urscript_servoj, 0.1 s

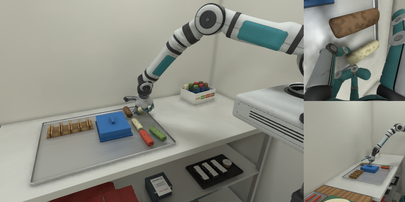R joints -34 65 74 -51 28 148, 711 323 889, 50 -12 -86, 26 -93 27, 103, tips 0 -31 146, 111 -36 130, 69 95 129, -18 25 146, 20 6 93. Torso joints 809. Base. Camera -224 679 1375, 84 -38 -39, -41 -91 0
servoj([-0.5882, 1.1407, 1.2890, -0.8975, 0.4937, 2.5853])
rq_move(89)
set_thumb([0.000, -0.031, 0.146])
set_index([0.111, -0.036, 0.130])
set_middle([0.069, 0.095, 0.129])
set_ring([-0.018, 0.025, 0.146])
set_little([0.020, 0.006, 0.093])
set_torso([0.809])
set_base([0.000, 0.000, 0.0000])

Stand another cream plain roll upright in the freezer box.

servoj([-0.5883, 1.1420, 1.2880, -0.8986, 0.4933, 2.5856])
rq_move(92)
set_thumb([0.000, -0.027, 0.146])
set_index([0.111, -0.037, 0.129])
set_ring([-0.016, 0.022, 0.146])
set_base([0.000, 0.000, -0.0001])
